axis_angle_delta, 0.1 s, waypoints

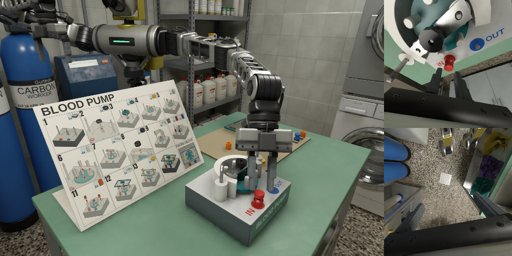R 295 -172 314, 0 0 -100, 0 100 0, 110. L 573 601 122, 40 9 -91, -23 97 0, 28. Base. Camera 1026 580 440, -88 -26 -40, -29 96 1

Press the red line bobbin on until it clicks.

right position: 0.0 -0.1 0.0
left position: 0.1 0.0 -0.1; rotation: -0.25 0.41 -0.88 0.4
base: 0.0 0.0 0.0
